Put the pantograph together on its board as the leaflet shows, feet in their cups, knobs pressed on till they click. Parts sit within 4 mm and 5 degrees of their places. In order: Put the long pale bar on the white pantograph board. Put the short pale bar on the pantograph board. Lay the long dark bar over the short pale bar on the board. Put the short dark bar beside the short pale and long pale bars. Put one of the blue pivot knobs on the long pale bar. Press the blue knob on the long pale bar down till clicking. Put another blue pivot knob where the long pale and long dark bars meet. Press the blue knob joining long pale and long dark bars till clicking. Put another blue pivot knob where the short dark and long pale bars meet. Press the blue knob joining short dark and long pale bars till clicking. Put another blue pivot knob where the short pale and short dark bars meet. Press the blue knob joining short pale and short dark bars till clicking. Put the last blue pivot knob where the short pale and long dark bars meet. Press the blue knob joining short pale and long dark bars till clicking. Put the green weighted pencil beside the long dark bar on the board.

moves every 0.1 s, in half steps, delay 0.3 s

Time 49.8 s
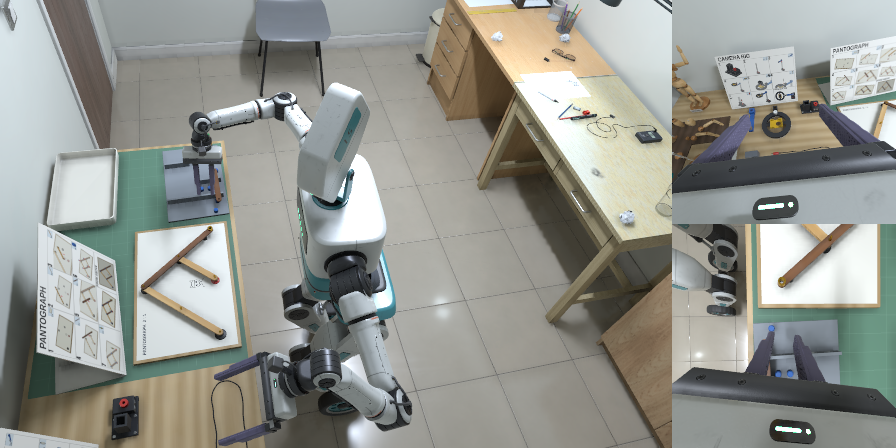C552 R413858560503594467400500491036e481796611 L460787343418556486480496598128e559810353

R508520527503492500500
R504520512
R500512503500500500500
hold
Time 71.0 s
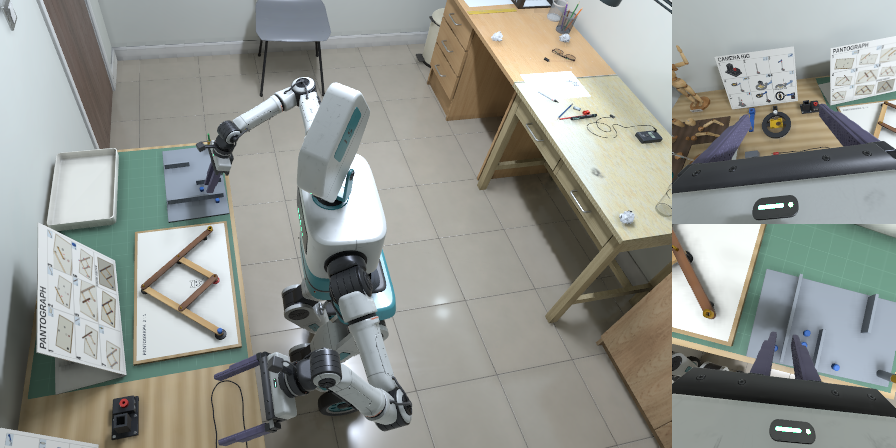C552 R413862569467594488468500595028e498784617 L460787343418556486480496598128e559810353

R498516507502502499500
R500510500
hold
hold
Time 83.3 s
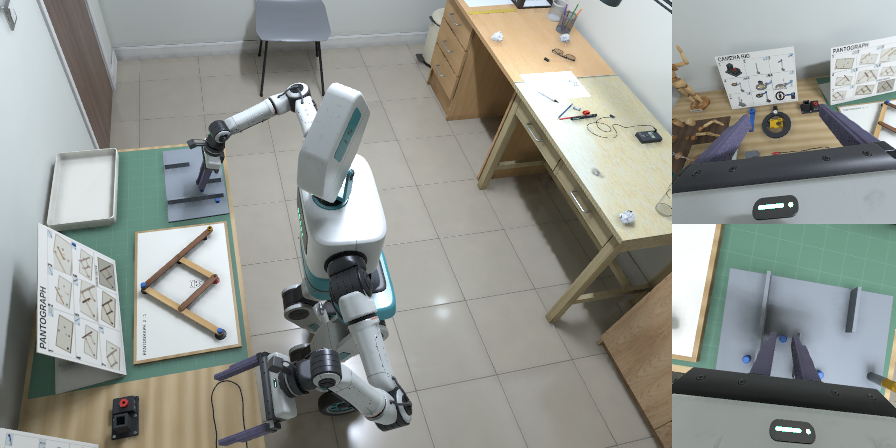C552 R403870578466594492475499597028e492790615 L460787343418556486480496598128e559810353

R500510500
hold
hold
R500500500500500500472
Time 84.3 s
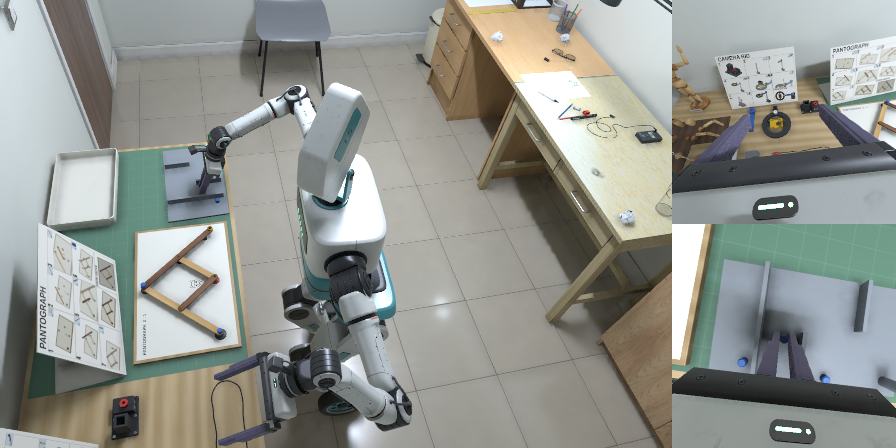C552 R403876578466594492475499597015e491792615 L460787343418556486480496598128e559810353

hold
R500488500
R500476497
R500460487
R501452472500498500500
R502456443
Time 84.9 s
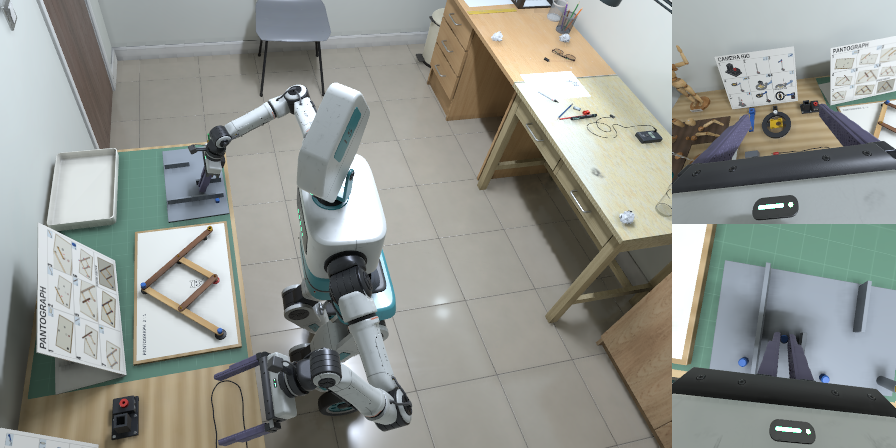C552 R403875578466594492475499597015e492792615 L460787343418556486480496598128e559810353

R501466419499496498500
R502478403500496500500
R503488395500496500500
R503494392500494500500
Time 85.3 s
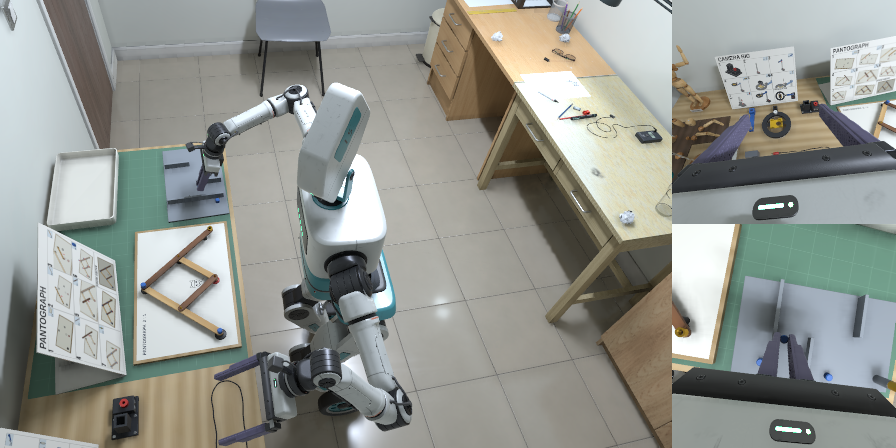C552 R404865569466594492473499596015e491792615 L460787343418556486480496598128e559810353

R502496393e441544462
R502498393498496501500e437540453
R503498392498494501500e436540446
R505498394499494498500e436538438
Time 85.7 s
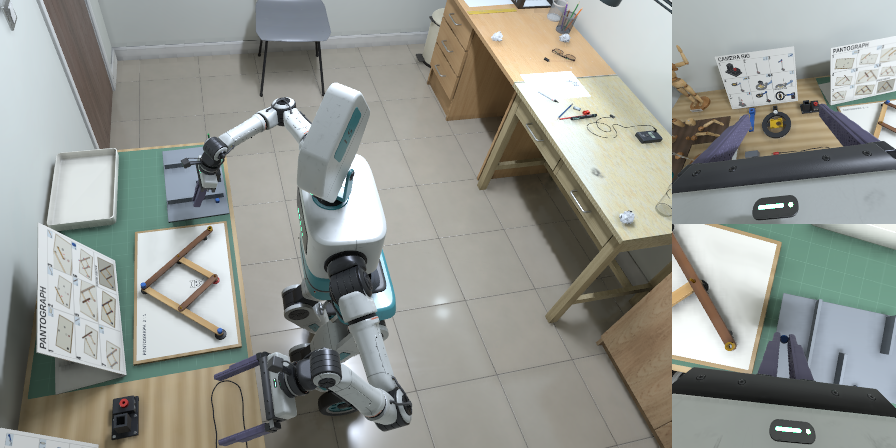C552 R405863546467594490470499595015e480801609 L460787343419556486480496598128e559810353

R503496395499494498500
R502498393
R503496392498496501500
R503496392498494501500
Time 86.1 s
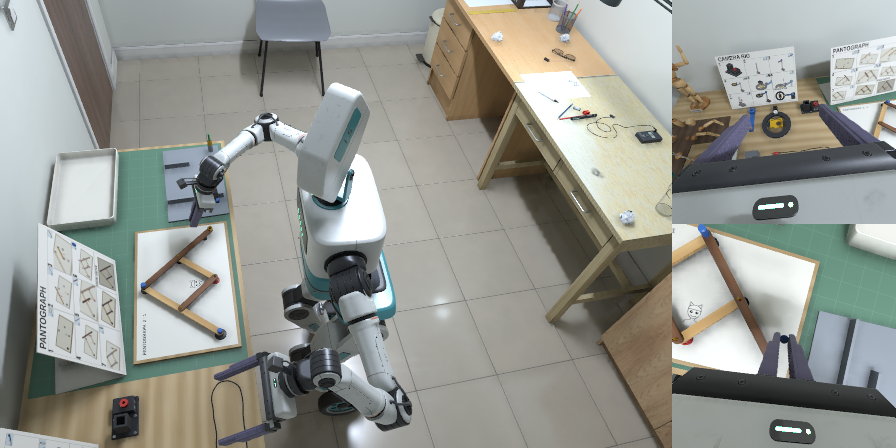C552 R405862523468594489466500594015e466810597 L460787343419556486480496598128e559810353

R505496394500494500500
R505498394500494500500
R503498392
R502496393498496501500
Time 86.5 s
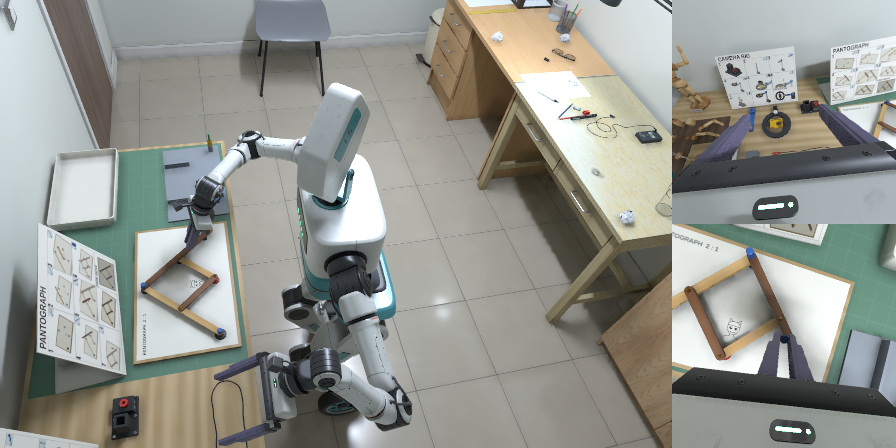C552 R406861500468594487463500593015e453816580 L460787343419556486480496598128e559810353

R503496395498494501500
R503496395498494501500
R503498395
R503502405500496500500
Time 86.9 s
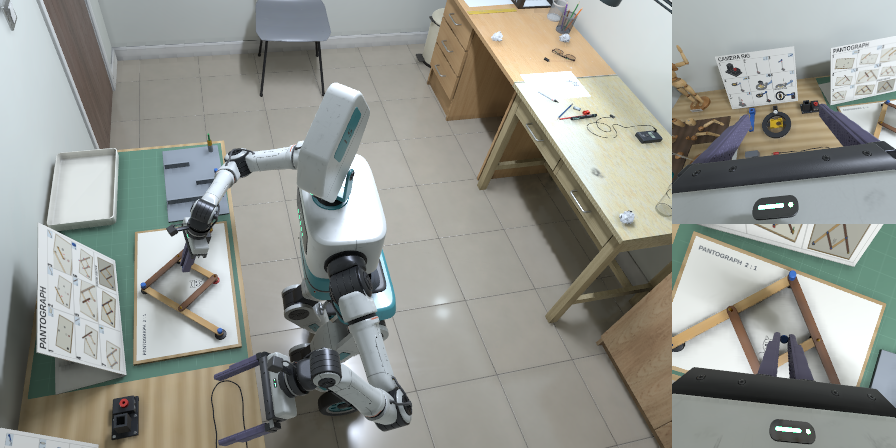C552 R407861476469594487460500592015e445818559 L460787343419556486480496598128e559810353

R503506418498496501500
R501510442498496501500
R501516464
R499516483
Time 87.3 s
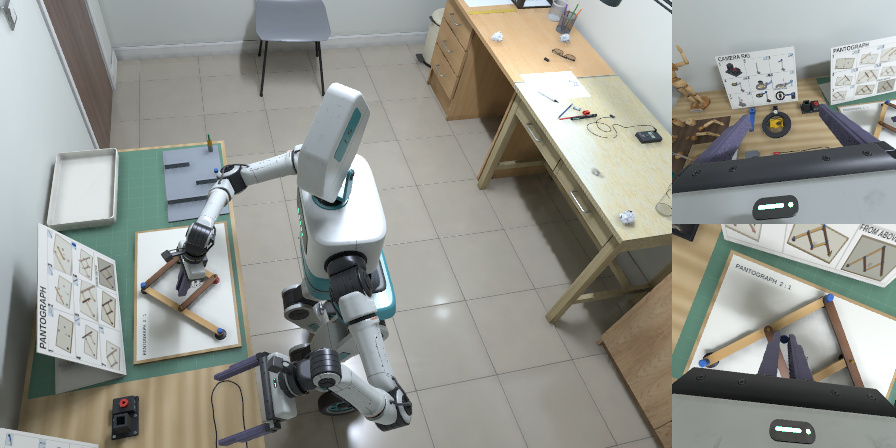C552 R408861455469594486457499590015e442816538 L460787343419556486480496598128e559810353

R501516494
hold
hold
hold
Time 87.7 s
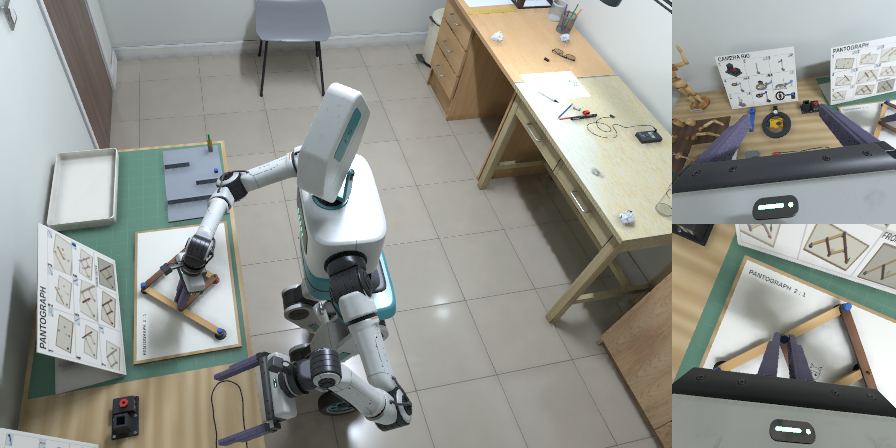C552 R408864448469594485456500590015e443816530 L460787343419556486480496598128e559810353

R502508499
R503516498
R502518499
R500516500500500500512
hold
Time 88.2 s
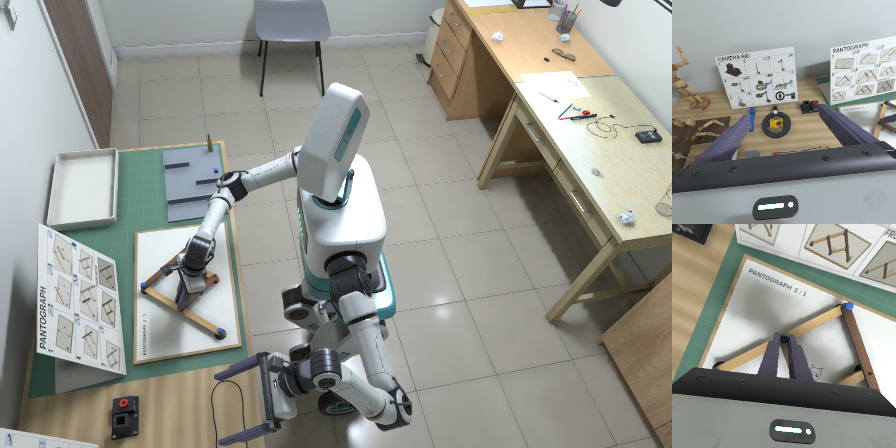C552 R408865448469594485456500590015e443817530 L460787343418556486480496598128e559810353

hold
R500502500
R500500500
R500490500
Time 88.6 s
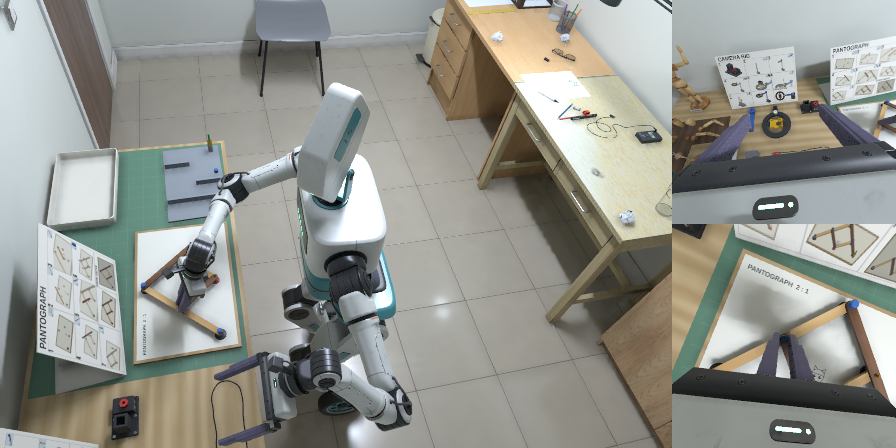C552 R409868447469594485456500590026e443818530 L460787343418556486480496598128e559810353

R497480500
R492478496
R488484494
R491492494
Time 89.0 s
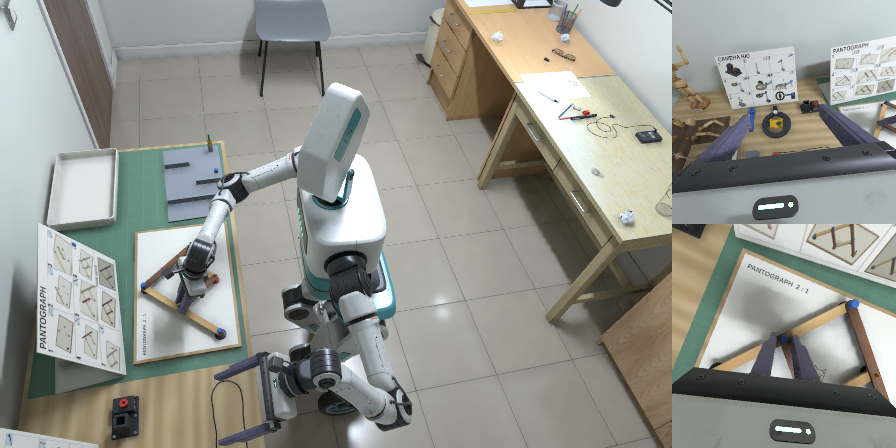C552 R409868447469594485456500590027e443818530 L460787343418556486480496598128e559810353

hold
hold
R500500500500500500473
hold
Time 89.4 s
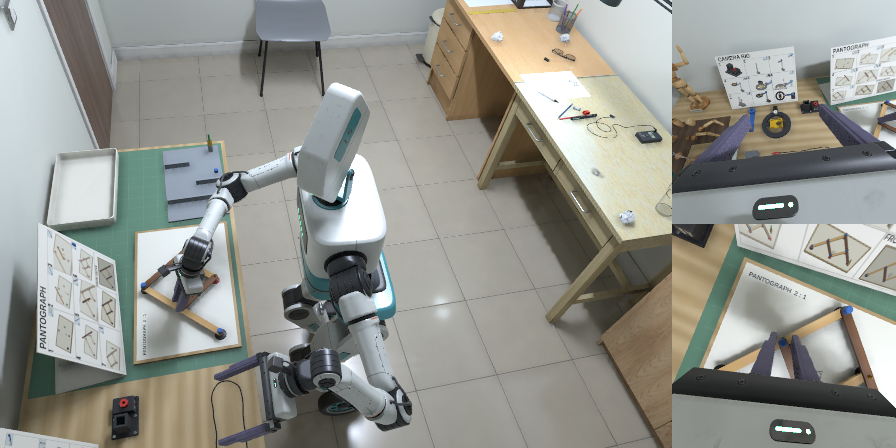C552 R407864446469594485456500590027e443816529 L460787343418556486480496598128e559810353

hold
hold
hold
hold
R500502500
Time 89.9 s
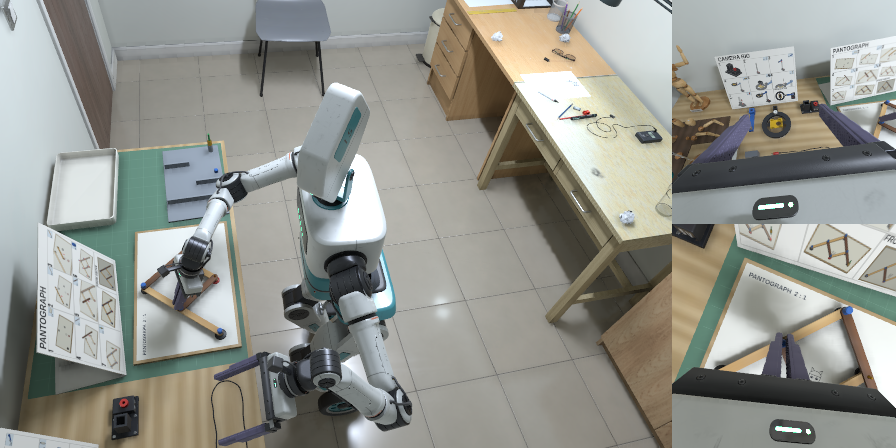C552 R407864446469594485456500590000e443816529 L460787343418556486480496598128e559810353

R500506500
R501512502
R501516502
R500522500
R501530502
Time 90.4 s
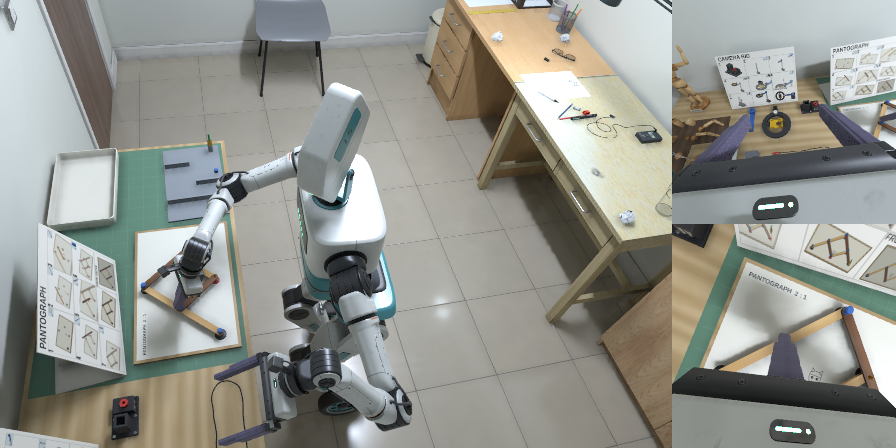C552 R407865446469594485456500590000e443816529 L460787343418556486480496598128e559810353

R501536502
R501542502
R501546502
hold
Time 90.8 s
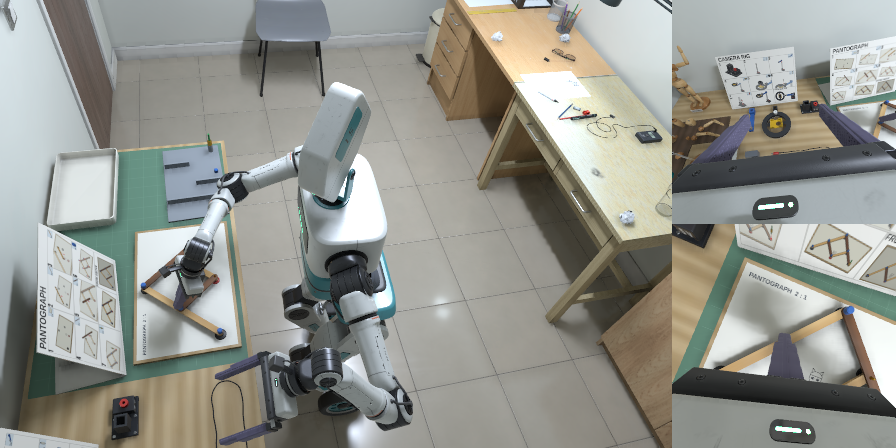C552 R407866446468593484456500590000e443816529 L460787343418556486480496598128e559810353

hold
R501536502
R501522502
R501500502
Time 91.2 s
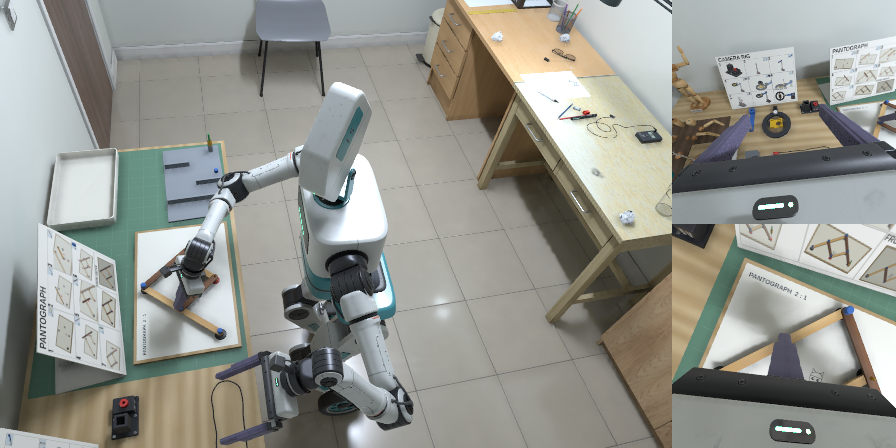C552 R407866446467593484456500590000e443817529 L460787343418556486480496598128e559810353

R502478506
R501462522
R503460543500502500528
R502474569
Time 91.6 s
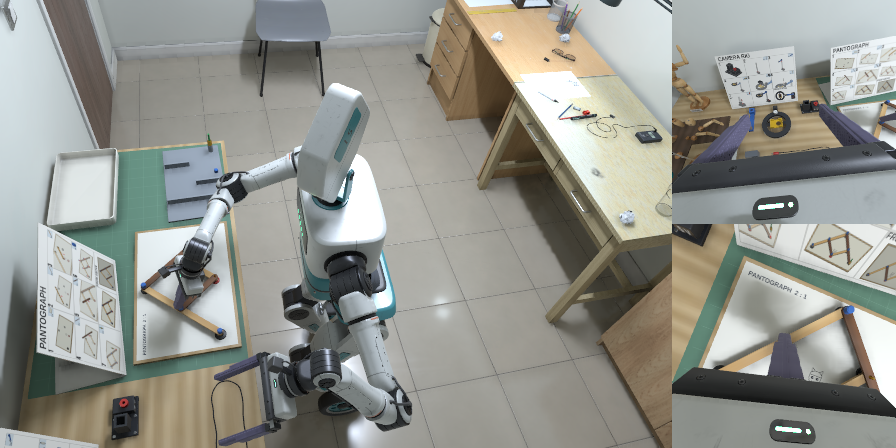C552 R407865447469594485456499590000e443816529 L460787343419556486480496598128e559810353

R502486589500504500500
R505496602e510514593
R505500606500504497500e517514595
R507504608500504497500
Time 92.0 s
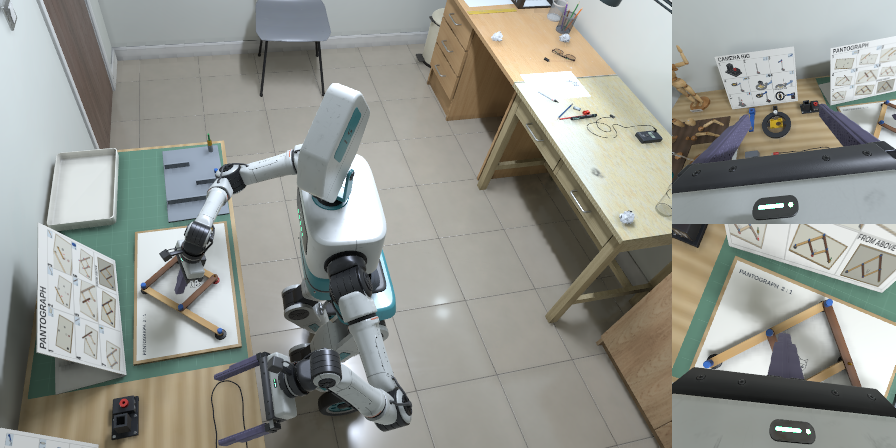C552 R407858458469594485457500590000e441814537 L460787343418556486480496598128e559810353

R505504606502504499500
R505504606502504499500
R505504606502504499500
R504504608502504499500
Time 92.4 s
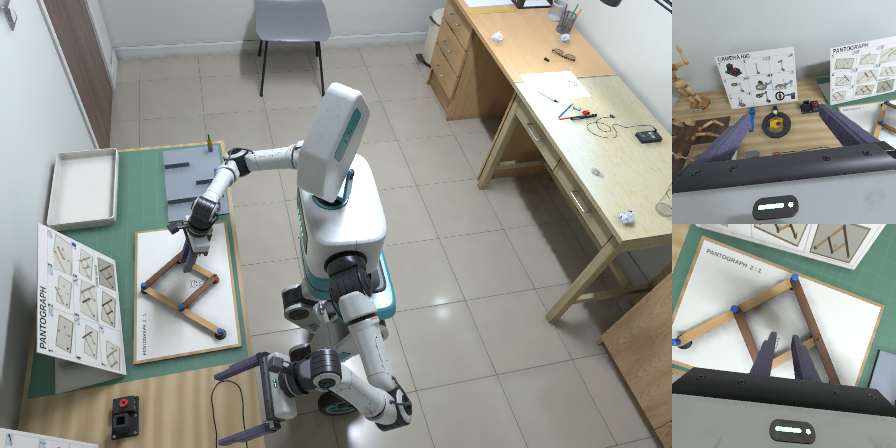C552 R408858481469594486459500591028e444817558 L460787343418556486480496598128e559810353

R505504606502504499500
R505504606502504499500
R504504608502504499500
R504504608500504497500
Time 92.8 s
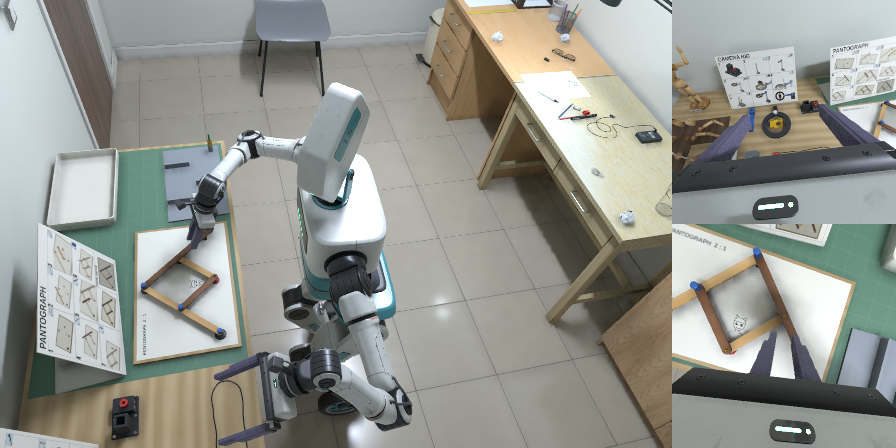C552 R409858505468594487462500593028e453815579 L460787343418556486480496598128e559810353

R505504606500504497500
R505504606500504500500
R505504606500506500500
R507504608
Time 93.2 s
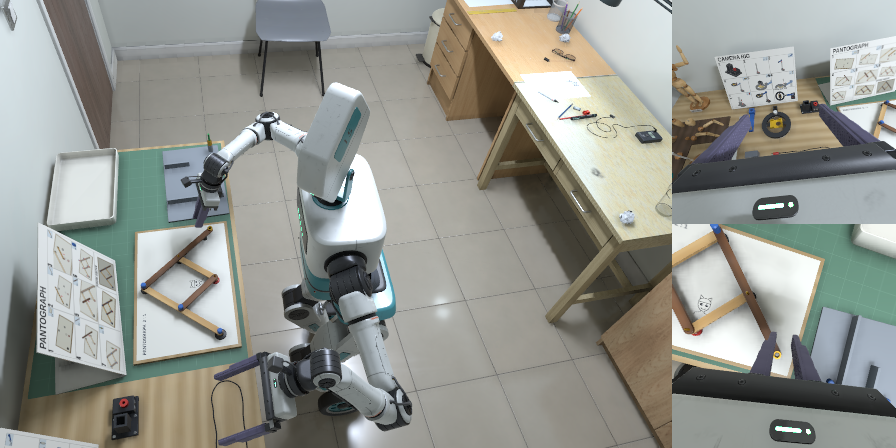C552 R410859528469594488465500594028e467809598 L460787343418556486480496598128e559810353

R504504608502504499500
R504504608
R505504606500504500500
R507504608500506500500
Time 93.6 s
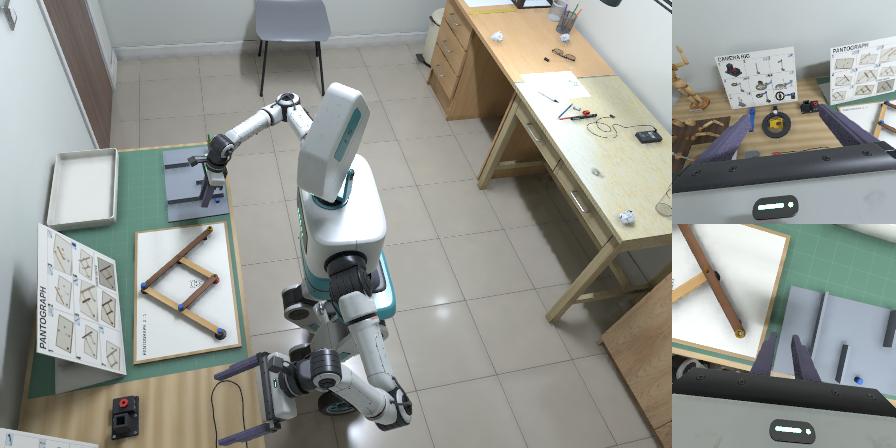C552 R411860551469594489468500595028e483798611 L460787343418556486480496598128e559810353

R507504608
R505504606502504499500
R504506605502504499500
R504508595502504499500
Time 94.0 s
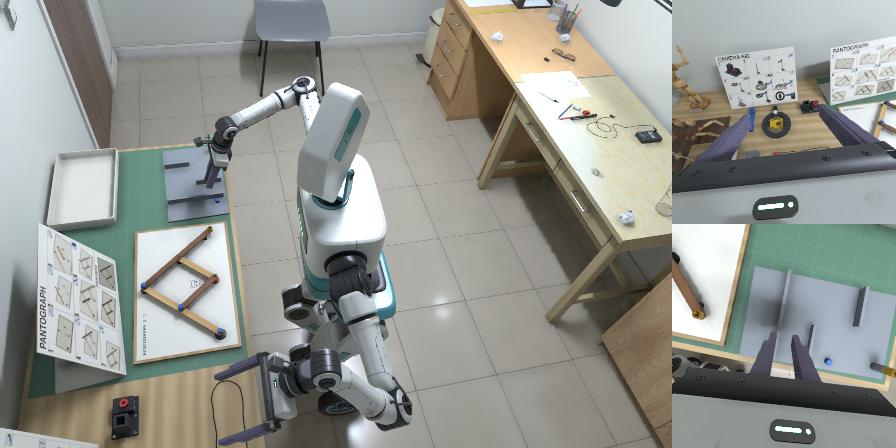C552 R412861575469594490471500596028e497784616 L460787343418556486480496598128e559810353

R506512584
R503518560500502500500
R502522539
R501520517
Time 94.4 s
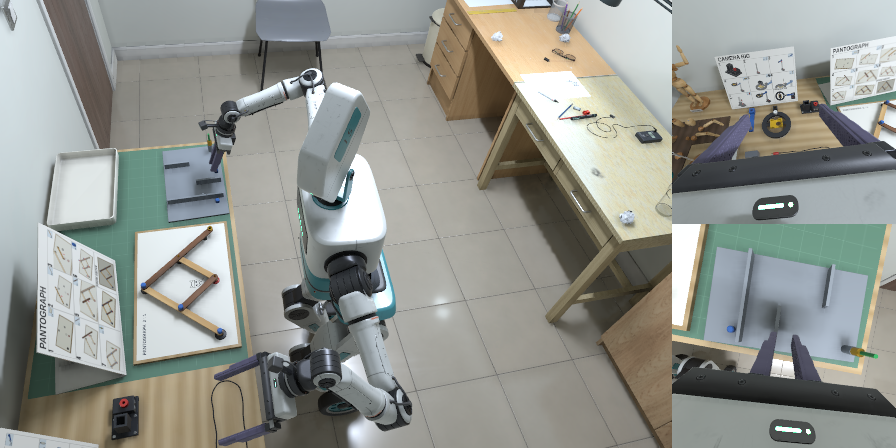C552 R413862596469595491473500596028e504776617 L460787343418556486480496598128e559810353

R501516504
hold
R500504500
hold
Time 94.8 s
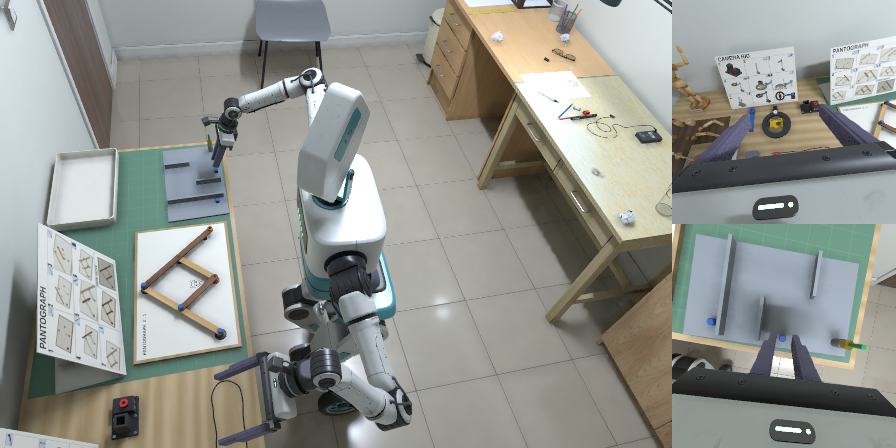C552 R413867604469595491474501597028e504775617 L460787343418556486480496598128e559810353

hold
R500510497502502499500
R500522497
R500532497
R500534500
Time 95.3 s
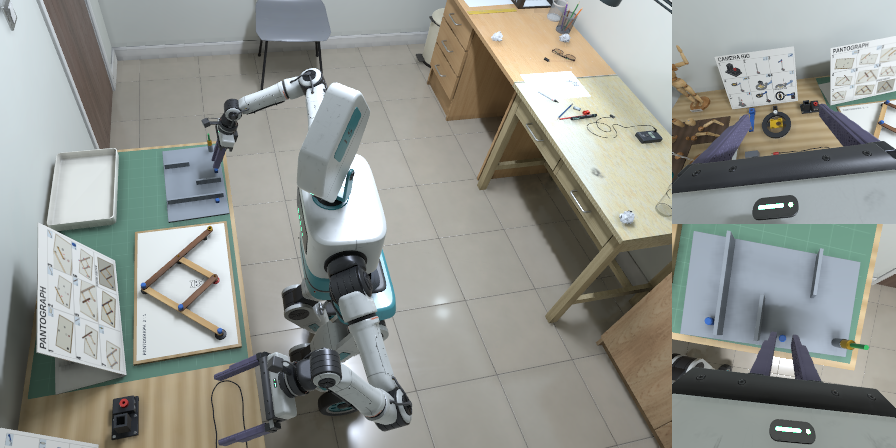C552 R413867604469595491474500597028e504776617 L460787343418556486480496598128e559810353

R500530500
R500520500
R500510500
hold
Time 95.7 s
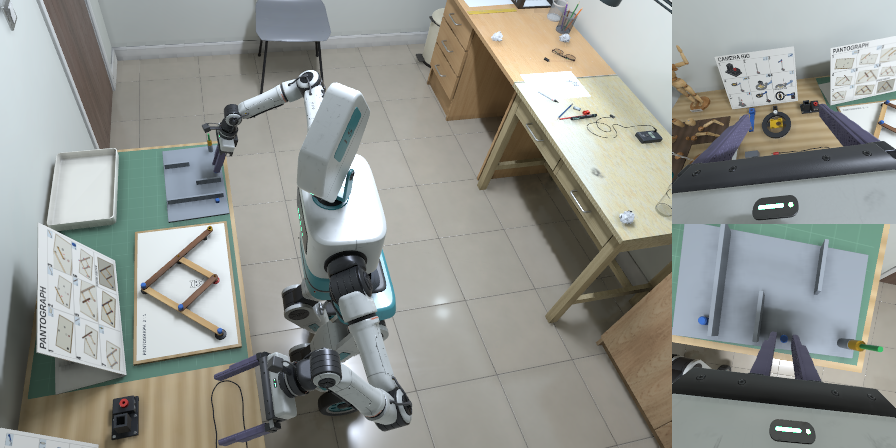C552 R413874603469595492475500597028e502778617 L460787343418556486480496598128e559810353

hold
R500500500500500500472
hold
hold
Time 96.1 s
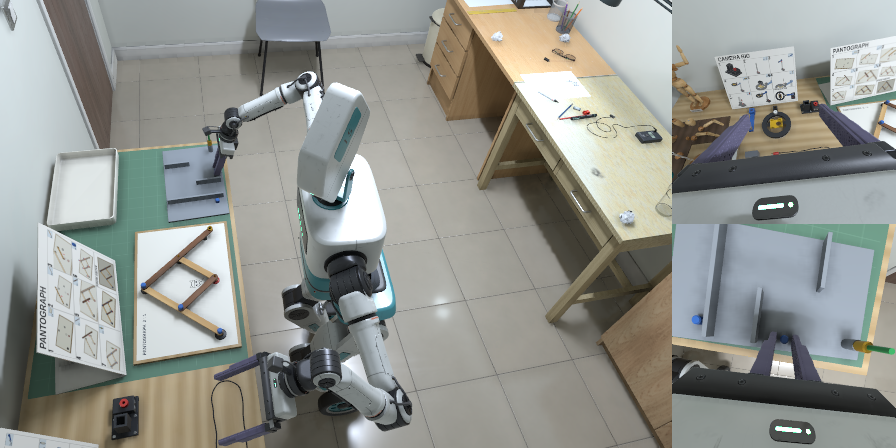C552 R413876603469595492475500597028e501779617 L460787343418556486480496598128e559810353

hold
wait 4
R500488500
R500472497
R501458484
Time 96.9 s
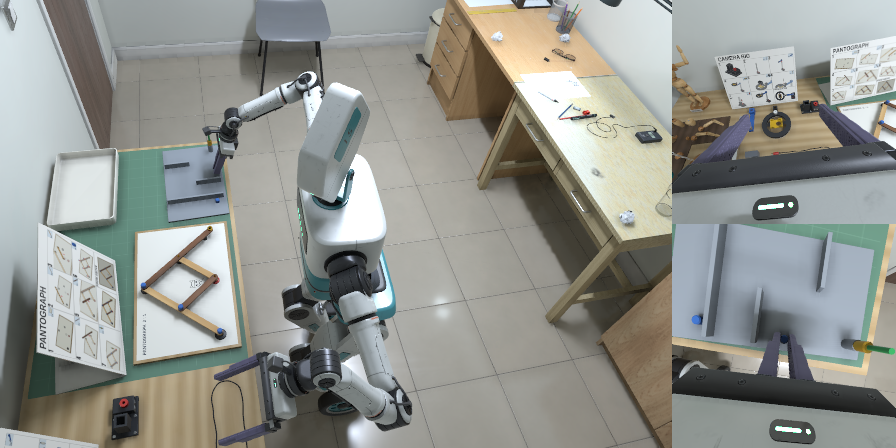C552 R413876603469595492475500597015e501779617 L460787343418556486480496598128e559810353

R505450466
R508456438500498500500
R512466413
R513480398499496498500
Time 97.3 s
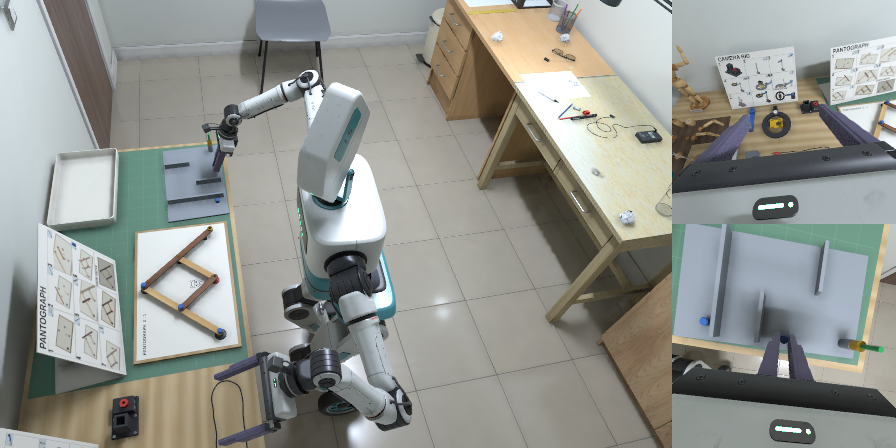C552 R413871602469595492475500597015e503777617 L460787343418556486480496598128e559810353

R512490390499496498500
R513496388500496500500
R514498389498496501500
R514496389
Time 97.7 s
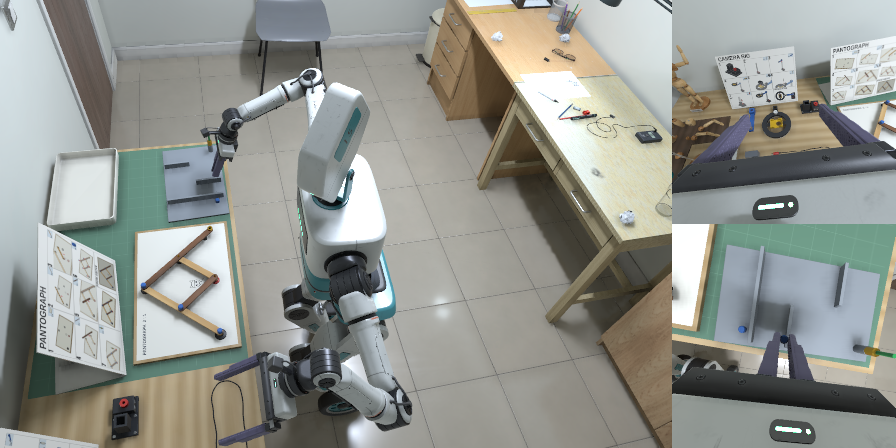C552 R416863585469595492473499596015e503776617 L460787343418556486480496598128e559810353

R514496389499496498500
R514498389e435574477
R513498388500496500500e426570466
R513496388
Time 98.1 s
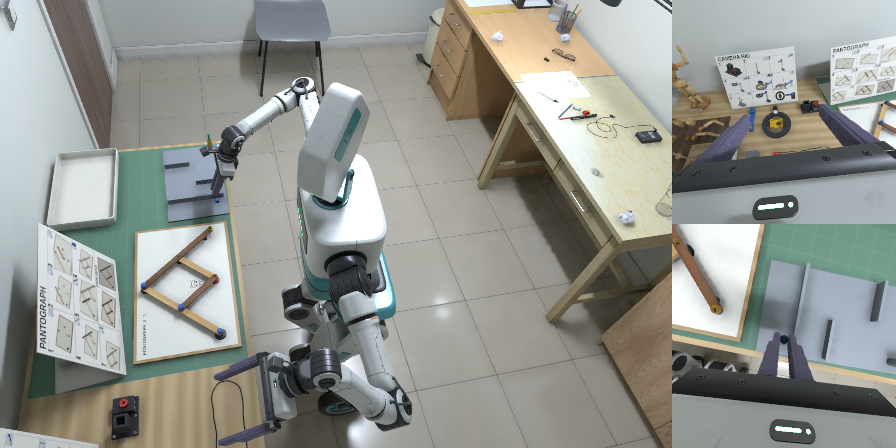C552 R419862560469595491471500596015e495786616 L460787343419556486480496598128e559810353

R515498388500496500500
R514498389498496501500
R514496389498496501500
R514496389
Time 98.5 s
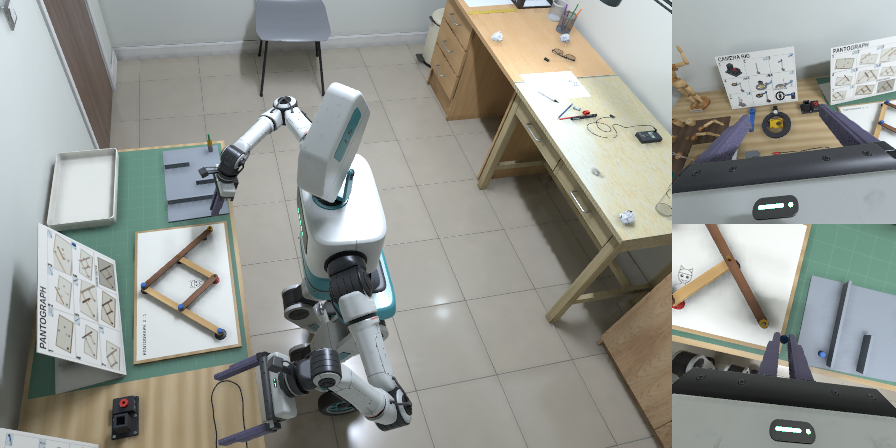C552 R422861536470595491469499595015e479803608 L460787343419556486480496598128e559810353

R515498388499496498500
R515498388e434526397
R514498389498496501500e437500400
R513500398498496501500e448492409
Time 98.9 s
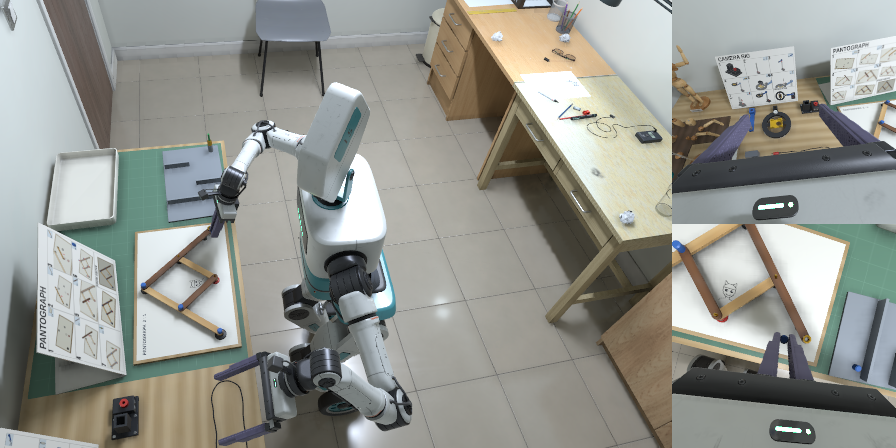C552 R425861512469595490466499594015e462816590 L460787343419556486480496598128e559810353

R511504412e458482421
R509512436499498498500e473486445
R506516458
R503516478
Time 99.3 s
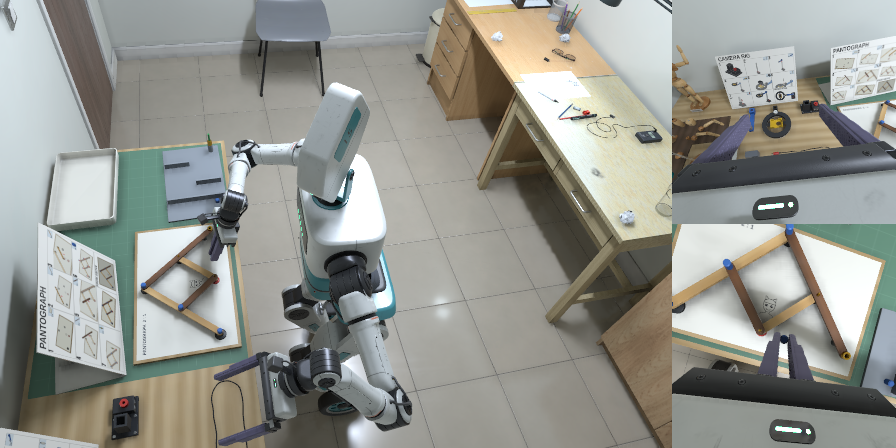C552 R428860488470595489464499593015e449818568 L460787343419556486480496598128e559810353

R502516493
hold
hold
hold
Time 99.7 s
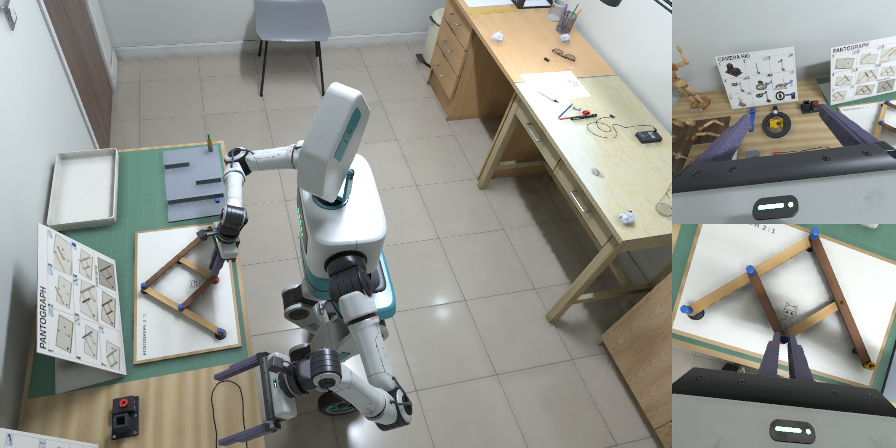C552 R430863478471595488463500593015e445817559 L460787343419556486480496598128e559810353

R502508499
R503516498
R503520500
R501518502500500500512
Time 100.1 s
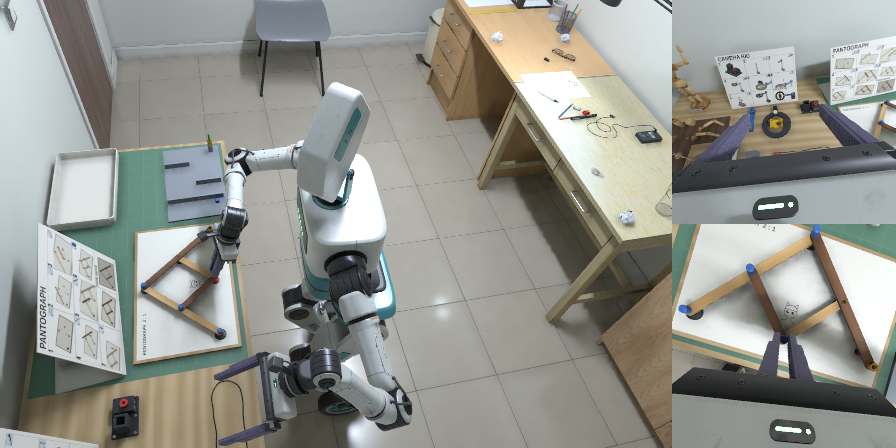C552 R430865478470595488463500593015e445818559 L460787343418556486480496598128e559810353

R500510500
hold
hold
R500502500
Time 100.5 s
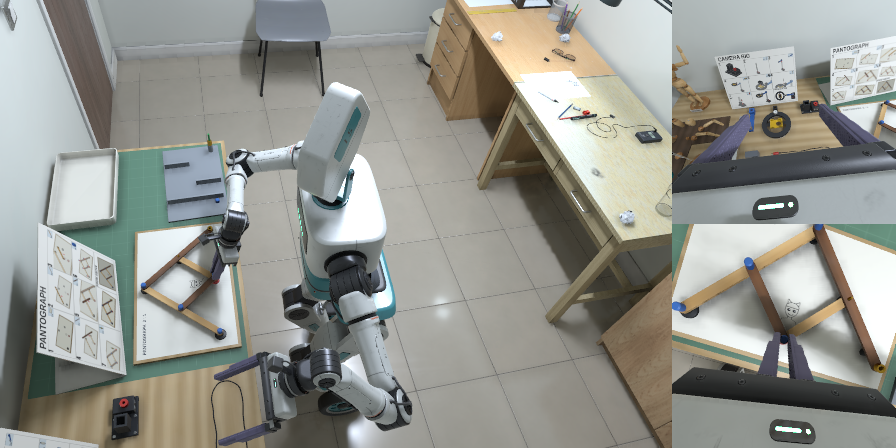C552 R430868478470595488463500593015e446820560 L460787343418556486480496598128e559810353

hold
R500498500
R500490500
R497480500
R492480496
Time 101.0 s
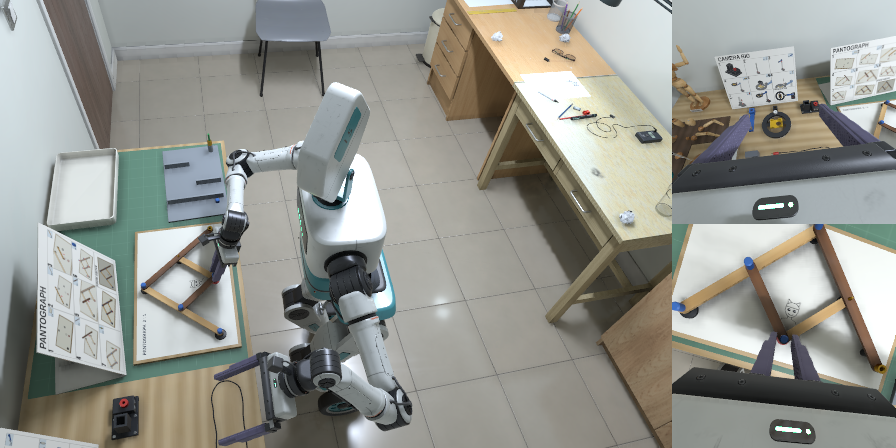C552 R430869478471595488463500593027e446820560 L460787343418556486480496598128e559810353

R485486494
hold
R499498498
R500498500
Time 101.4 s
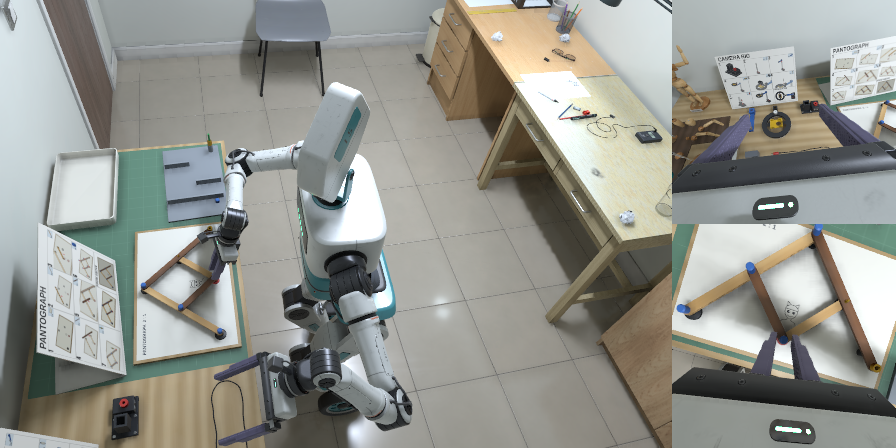C552 R430865478470595488463500593027e445818559 L460787343418556486480496598128e559810353

R500498500500500500473
hold
hold
hold
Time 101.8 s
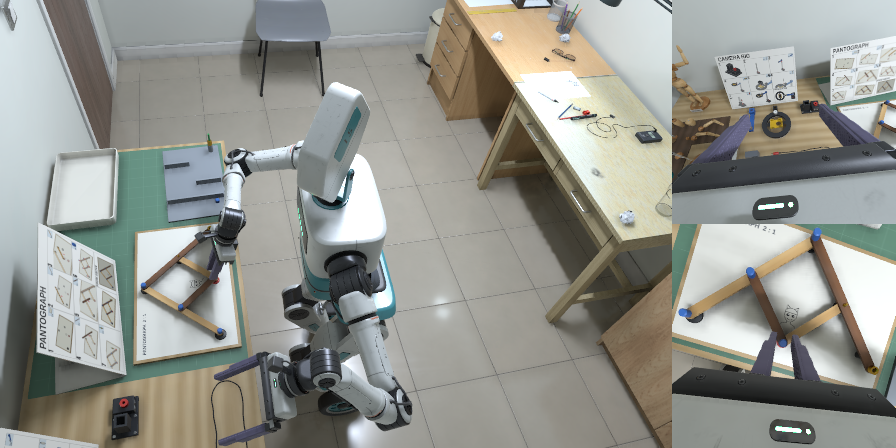C552 R428865477471595488463500593027e445818558 L460787343418556486480496598128e559810353

hold
hold
R500504500
R500510500
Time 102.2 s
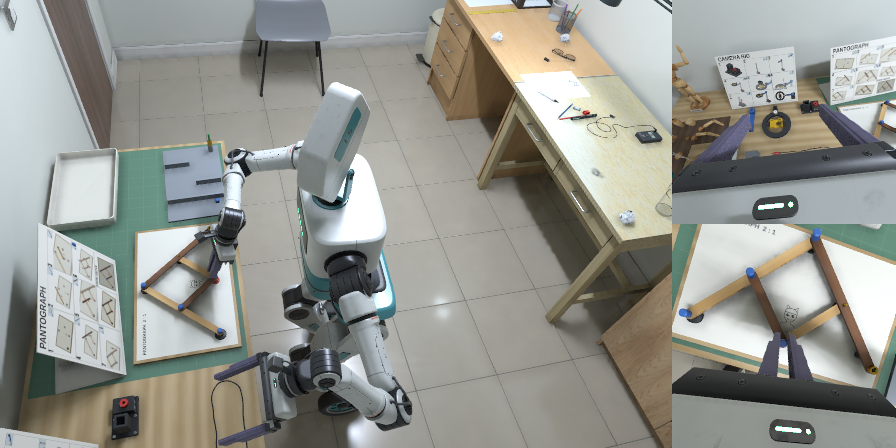C552 R428864477471595488463500593004e445818558 L460787343418556486480496598128e559810353

R500514500
R500518500
R501526502
R502532503
